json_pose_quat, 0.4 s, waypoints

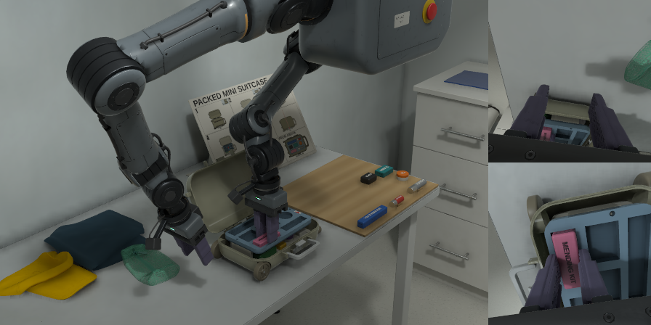R 187 129 85, 0 0 -100, 100 3 0, 25. L 208 329 117, 1 -37 -93, 100 3 0, 50. Base. Camera -732 1076 877, 66 -63 -41, -70 -71 -4
{"right": {"position": [0.187, 0.129, 0.085], "rotation": [0.003, 0.697, 0.717, 0.001], "gripper": 0.025}, "left": {"position": [0.208, 0.329, 0.117], "rotation": [0.135, 0.682, 0.706, -0.133], "gripper": 0.050}, "base": [0.000, 0.000, 0.000]}

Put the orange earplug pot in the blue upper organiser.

{"right": {"position": [0.187, 0.128, 0.090], "gripper": 0.040}}
